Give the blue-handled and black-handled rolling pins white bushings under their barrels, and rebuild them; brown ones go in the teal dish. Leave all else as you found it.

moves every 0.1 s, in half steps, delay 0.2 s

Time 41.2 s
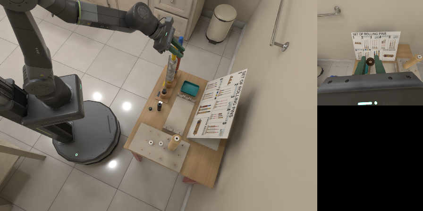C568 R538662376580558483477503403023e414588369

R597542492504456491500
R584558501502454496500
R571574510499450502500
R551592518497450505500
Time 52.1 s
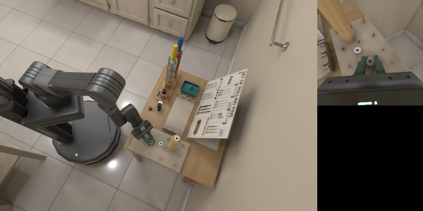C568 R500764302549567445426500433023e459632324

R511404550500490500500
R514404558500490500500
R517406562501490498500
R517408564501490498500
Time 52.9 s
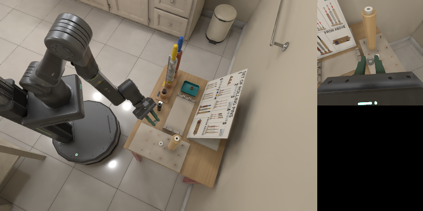C568 R507724324556567452435500424023e436600349

R519406561500488500500
R519406561500488500500
R517406560500488500500
R517406560501490498500
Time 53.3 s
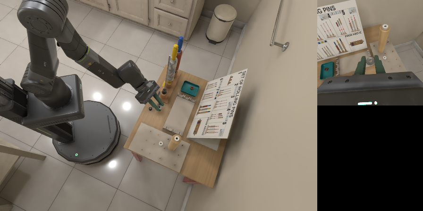C568 R512704337560567457442500418023e421591359

R516406559501490498500
R515408561498488499500
R514408563498488499500
R513412569500490500500
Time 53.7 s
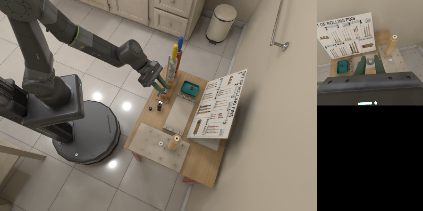C568 R516684350564567463449501414023e409586365

R512420575500490500500
R510436583500490500500
R507454586500490500500
R503478571
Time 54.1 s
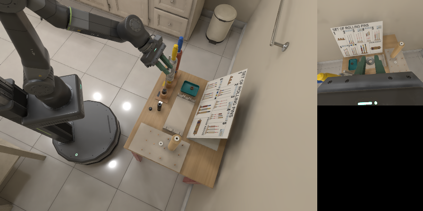C568 R519666366567567468457500410023e402584369

R499496547500496500500
R500500522
hold
hold
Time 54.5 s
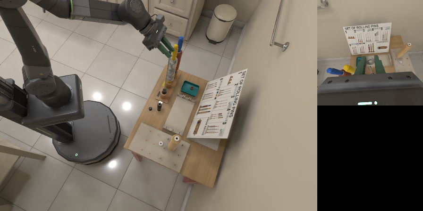C568 R520662379568567471461500408023e402584372

hold
hold
hold
R497500496
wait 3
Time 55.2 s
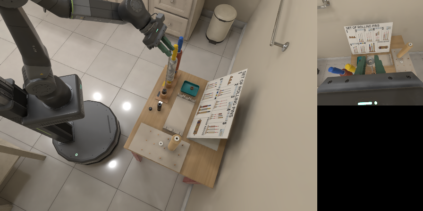C568 R520663379568567471461500408023e402584372

R501510498
R501522498
R500530500
R498536499
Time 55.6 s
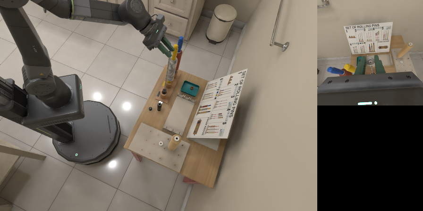C568 R521665379568567471461500408023e403584372

R498558499
R498582499
R498598499
R498604499
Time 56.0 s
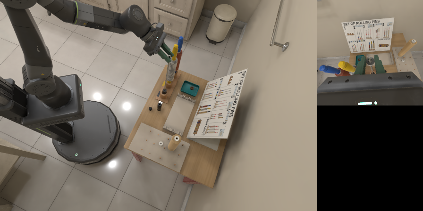C568 R521678379568567471460500408023e410587374

R498606499
R498608499
R498608499
R498606499
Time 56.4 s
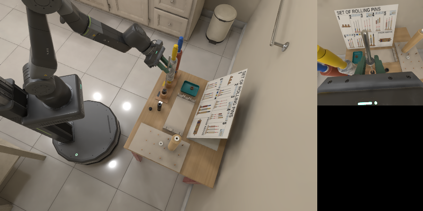C568 R521701379568567470460500408023e424594376

R497606501
R496606500
R498606499
R498604499
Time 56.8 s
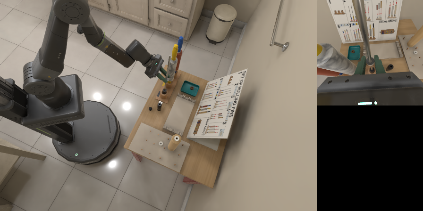C568 R521724379568567470461500408023e441606378

R498592499
R498574499
R498550499
R498528499
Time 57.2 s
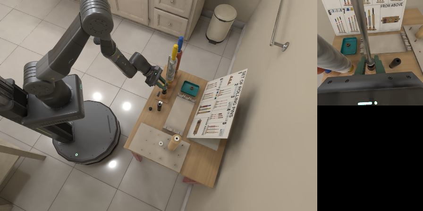C568 R521744379568567471461500408023e454620379

R498510499
R498502499
hold
hold
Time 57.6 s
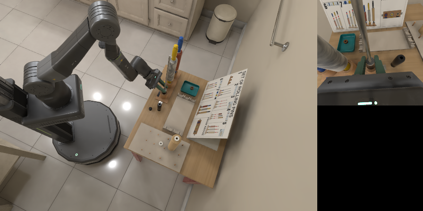C568 R521748379568567471461500408023e457623379

R498498499500500500515
hold
hold
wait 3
R497498501
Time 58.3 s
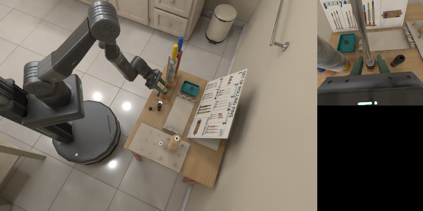C568 R521748379568567471461500408038e457623379

R488488505
R476476508
R459460516
R449448517500500500528
R454446504500504500500
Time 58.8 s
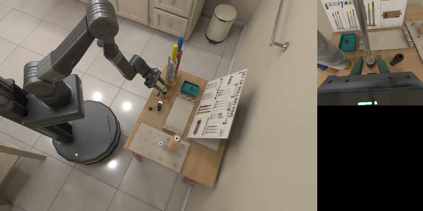C568 R517745380568567471461500408038e453618381

R463448480500508500500
R474446449500512500500
R482442422500514500500
R494446408500516500500
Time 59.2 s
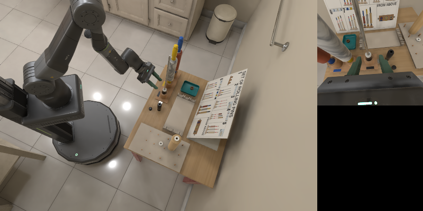C568 R508734379567567468457500410066e443608379

R504452402500516500500
R511458401500516500500
R516462399500514500500
R523466400500514500500
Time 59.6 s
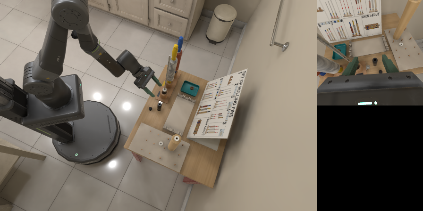C568 R507723359563567461447500415066e436600367

R525468399498514499500
R529470401498512499500
R531472401500510500500
R531474401500510500500
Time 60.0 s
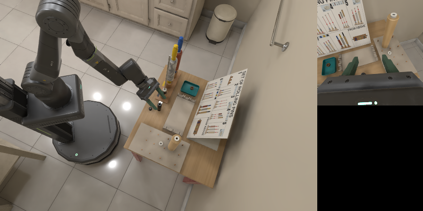C568 R512716337559567455439500421066e433598356

R531476401498510499500
R531482406498508499500
R528486411498506499500
R520492432500504500500
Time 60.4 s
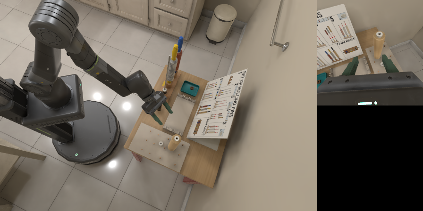C568 R519711316555567451434500425066e434599347

R511494459
R504496482
hold
hold
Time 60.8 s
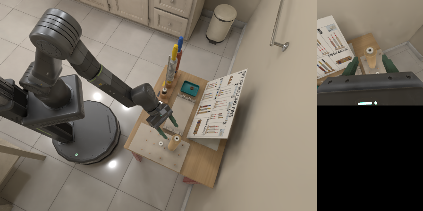C568 R524710303554568450432500427066e435601342

hold
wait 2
R497496505
hold
hold
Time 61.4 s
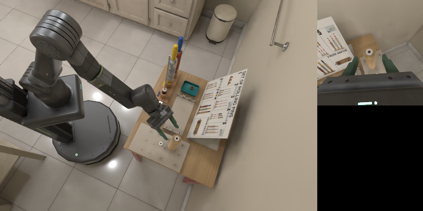C568 R524710302554567450432500427066e435601342

hold
R498510499
R502524496
R508546493
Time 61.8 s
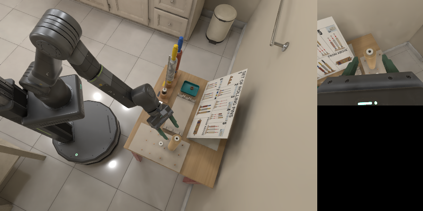C568 R524710303554567450432500427066e435601342

R512564488
R515578487
R516582486
R520570481
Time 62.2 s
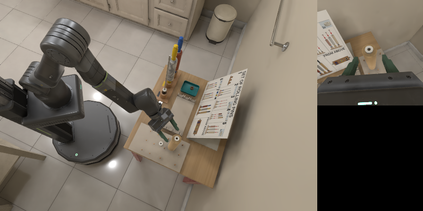C568 R526721301554567449432500427066e444609337

R521552479
R518532482
R512516488
R504506495
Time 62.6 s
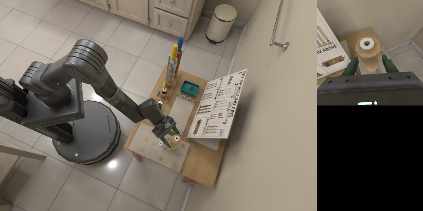C568 R531736296554567449432500427066e452619331

R500500500
hold
R497498501500502500460
R497498501500502500460
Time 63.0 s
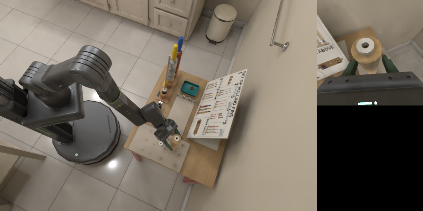C568 R532737295554567450432500427066e453620331

R499498502498500499460
hold
R497498501500500500460
R497498501501500498490
